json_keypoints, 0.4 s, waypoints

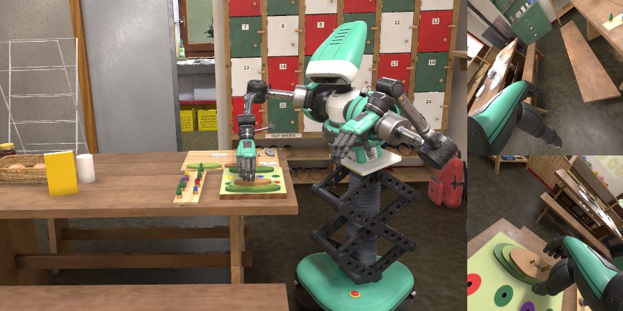R 514 45 87, 0 0 -100, 32 95 0, 70, tips 15 4 125, 21 89 126, 4 89 125, -12 90 122, -28 91 108. L 374 544 285, -1 0 -100, -100 0 1, 96, tips 15 12 123, 21 -106 124, 4 -106 125, -13 -107 122, -28 -104 102. Base. Camera 1088 1705 693, -28 -92 -29, -95 30 -3
{"right": {"points": [513.5, 45.8, 207.1, 499.3, 2.9, 87.2, 528.3, 87.8, 87.0], "thumb": [15.1, 4.3, 124.6], "index": [21.5, 88.8, 125.5], "middle": [3.9, 89.2, 125.4], "ring": [-12.4, 89.5, 121.9], "little": [-27.6, 91.4, 108.5]}, "left": {"points": [375.1, 544.2, 404.8, 316.0, 544.3, 285.3, 432.0, 544.1, 284.3], "thumb": [15.1, 12.0, 123.1], "index": [21.1, -105.7, 124.2], "middle": [4.0, -106.2, 125.3], "ring": [-12.5, -106.9, 121.5], "little": [-28.1, -104.4, 102.2]}, "base": [0.0, 0.0, 0.000]}

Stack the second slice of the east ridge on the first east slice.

{"right": {"points": [532.3, -24.4, 271.9, 517.9, -67.6, 152.1, 547.1, 17.8, 151.8], "thumb": [15.2, 3.5, 124.6], "index": [21.4, 88.7, 125.5], "middle": [3.9, 89.4, 125.5], "ring": [-12.3, 89.4, 121.8], "little": [-27.5, 91.4, 108.5]}, "left": {"points": [373.7, 544.5, 404.9, 315.7, 544.4, 284.9, 431.7, 544.3, 284.9]}, "base": [-0.1, 0.1, 0.001]}
